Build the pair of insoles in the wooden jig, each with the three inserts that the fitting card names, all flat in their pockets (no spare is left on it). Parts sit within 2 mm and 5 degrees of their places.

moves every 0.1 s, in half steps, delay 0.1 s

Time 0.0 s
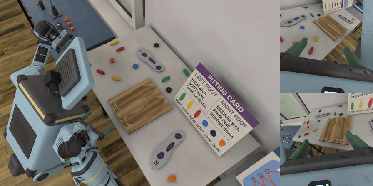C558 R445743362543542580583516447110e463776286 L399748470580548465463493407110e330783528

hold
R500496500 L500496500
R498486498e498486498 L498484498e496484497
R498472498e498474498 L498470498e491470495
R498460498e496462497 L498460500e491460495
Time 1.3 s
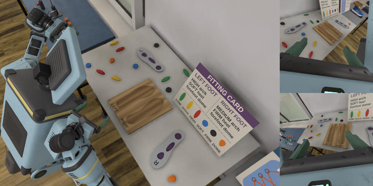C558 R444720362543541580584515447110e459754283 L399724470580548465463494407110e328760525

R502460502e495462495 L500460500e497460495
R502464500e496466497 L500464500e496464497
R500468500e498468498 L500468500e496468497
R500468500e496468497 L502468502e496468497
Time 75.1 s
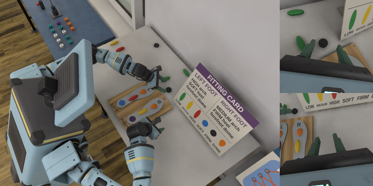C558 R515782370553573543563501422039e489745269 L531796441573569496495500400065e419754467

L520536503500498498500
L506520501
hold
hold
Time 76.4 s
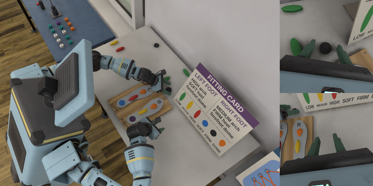C558 R515782370553573543563501422039e489745269 L535805442573568498497500400065e422759462

hold
L498500500500500500462
hold
hold
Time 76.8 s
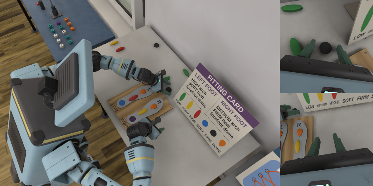C558 R515782370553573543563501422039e489745269 L535805442573568498497500400055e422759463

hold
hold
hold
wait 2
L498478498
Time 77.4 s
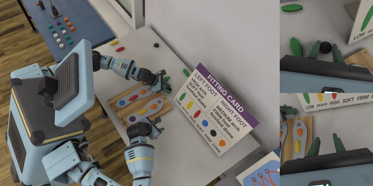C558 R515782370553573543563501422039e489745269 L535805442573568498497500400036e422759463

L493456493
L473444476500506500500
L450446458500510502500
L433464446500512502500e472472542
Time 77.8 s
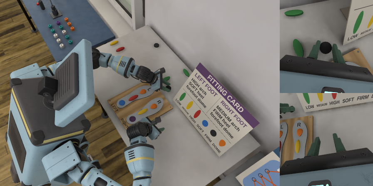C558 R515782370553573543563501422039e489745269 L531796438573568496494500400036e419753468

L426482437498514500500e472482540
L423496432498516500500e475494533
L421500432500516500500e476498529
L421500432500516500500e481498521
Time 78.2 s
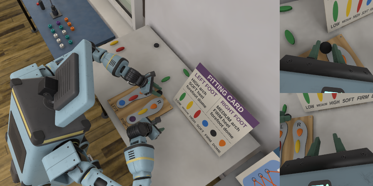C558 R515781370553573543563501422039e489745269 L515791424573568488484500401036e413751476

L421502432500514502500e486502516
L421500432498514502500e488502512
L419502431498516502500e493502507
L421502432500516500500e495502505
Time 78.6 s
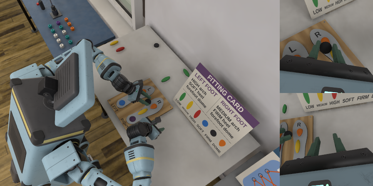C558 R515782370553573543563501422039e489745269 L497791409571568480473499404036e410751479

L425506432500516500500e503508496
L431514435498514502500e505512495
L444524443498512502500
L467530461500508500500
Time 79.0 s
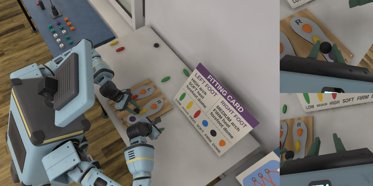C558 R515782370553573543563501422039e489745269 L480794393567568471461499408036e411754477

L489532478500504500500
L499520492
hold
hold
